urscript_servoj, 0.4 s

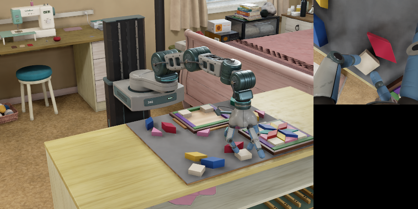R joints -19 15 65 34 4 75 -84, 784 86 49, 10 -1 -99, 9 100 0, 36, tips 0 -27 158, 124 0 138, 0 27 158, -124 0 138. Torso joints 591. Base. Camera 1927 -815 825, -83 40 -38, 44 90 -3
servoj([-0.3353, 0.2634, 1.1376, 0.5955, 0.0669, 1.3044, -1.4739])
rq_move(198)
set_thumb([0.000, -0.027, 0.158])
set_index([0.124, 0.000, 0.138])
set_middle([0.000, 0.027, 0.158])
set_ring([-0.124, 0.000, 0.138])
set_torso([0.591])
set_base([0.000, 0.000, 0.0000])

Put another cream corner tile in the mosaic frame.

servoj([-0.3570, 0.2912, 1.1549, 0.5782, 0.0649, 1.3036, -1.4777])
set_thumb([0.000, -0.027, 0.157])
set_ring([-0.123, 0.000, 0.138])
set_base([0.000, 0.000, 0.0002])
